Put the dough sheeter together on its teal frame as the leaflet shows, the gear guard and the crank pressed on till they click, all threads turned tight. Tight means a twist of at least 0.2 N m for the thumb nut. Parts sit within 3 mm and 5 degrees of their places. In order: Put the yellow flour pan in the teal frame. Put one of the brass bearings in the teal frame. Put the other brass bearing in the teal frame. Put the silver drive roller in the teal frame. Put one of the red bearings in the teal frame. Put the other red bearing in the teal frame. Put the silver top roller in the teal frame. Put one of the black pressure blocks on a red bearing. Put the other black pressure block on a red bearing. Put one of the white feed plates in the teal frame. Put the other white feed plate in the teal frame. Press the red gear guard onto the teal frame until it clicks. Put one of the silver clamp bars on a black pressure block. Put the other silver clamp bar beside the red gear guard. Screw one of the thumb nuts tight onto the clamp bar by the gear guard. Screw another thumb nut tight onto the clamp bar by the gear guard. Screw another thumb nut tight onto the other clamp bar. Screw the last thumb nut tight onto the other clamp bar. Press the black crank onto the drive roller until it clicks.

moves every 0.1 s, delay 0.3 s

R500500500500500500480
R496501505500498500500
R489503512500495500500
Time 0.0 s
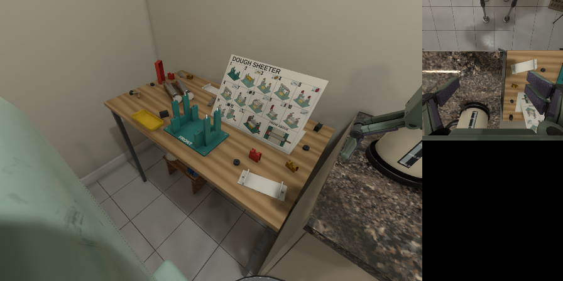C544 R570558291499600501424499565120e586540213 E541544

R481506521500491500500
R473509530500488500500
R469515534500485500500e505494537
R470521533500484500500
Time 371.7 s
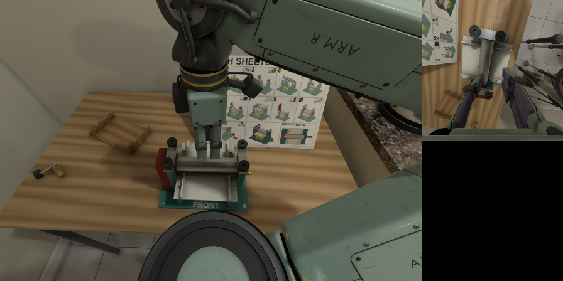C552 R494573304500600499517499401038e576533267 E502552

R461506502501482501500e472500544
R460506503501481501500e469506548
R460506504500481501500e465505545
R460506503500481501500e462511545
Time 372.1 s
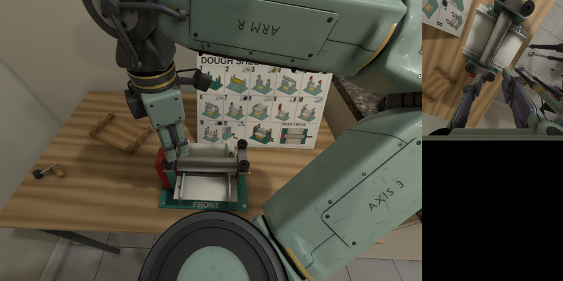C552 R476575305500600499544499410038e565529287 E502552

R460506503501481501500e461512541
R460509503501481501500e460507532
R461511503500482501500e462503525
R462513503500481501500e461510526
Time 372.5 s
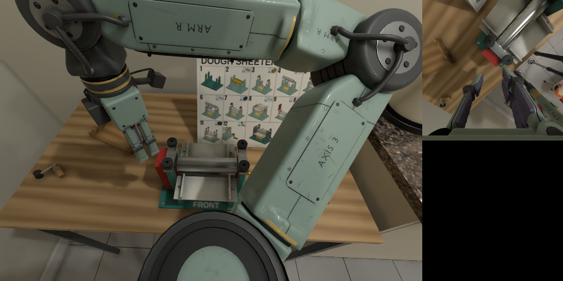C552 R459577307499600499568500427038e550532307 E502552

R462514503501481501500e458522530
R463514504501481501500e458522525
R463514504501482501500e462514517
R463514503501482501500
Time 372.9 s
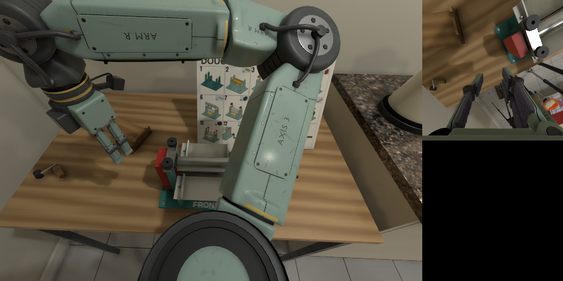C552 R441583308500600499586500449038e532535320 E502552

R463514503500482501500
R463514504500481501500
R464514504501481501500
R464514504501482501500
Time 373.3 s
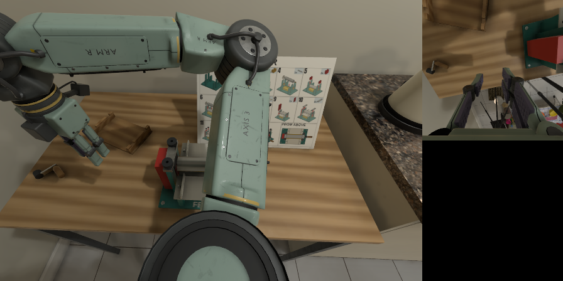C552 R425589309500600500597500476038e514543329 E502552

R463514504500482501500e466506501
R462514504500481501500
R463514504501481501500
R463514504501481501500
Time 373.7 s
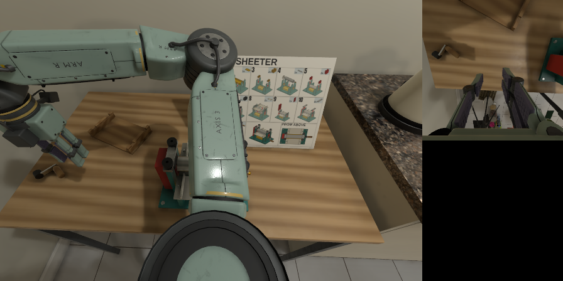C552 R408595311499600499600501504038e497547332 E502552

R463514504501482501500
R463514504500482501500
R463514504500482501500
R463516505501482501500
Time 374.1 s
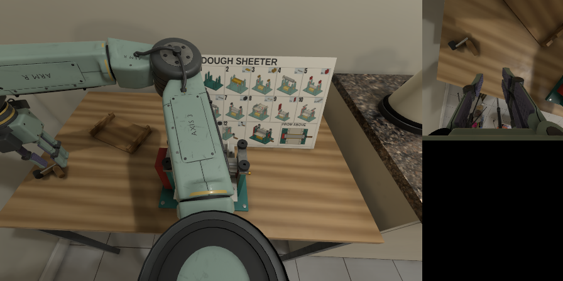C552 R391602312500600499594501533038e481551332 E502552

R462516504501481501500
R465516504500482501500
R469515504500485501500
R476513504501489501500
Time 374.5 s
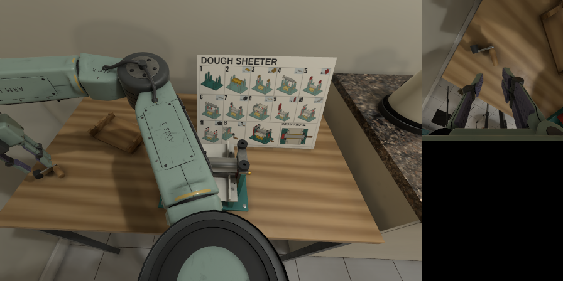C552 R375609313500600499582500558038e466556328 E502552

R485510503501493501500
R493508502500496501500
R498506502
R500503501
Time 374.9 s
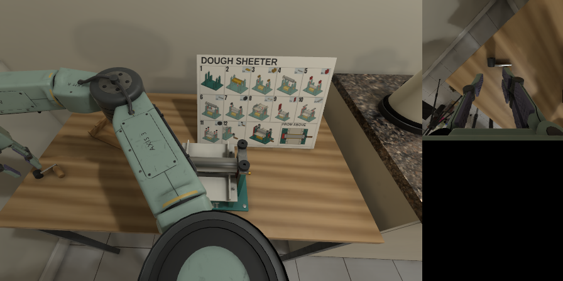C552 R363615314500600499568500574038e453560323 E502552

hold
hold
hold
hold
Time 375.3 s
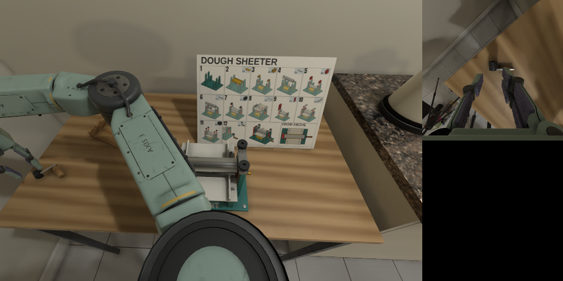C552 R361617315499600499566501575038e452562323 E502552

hold
R499508502501499500500
R498516503501498500500
R498520502
R499520501500499500500
R500515500
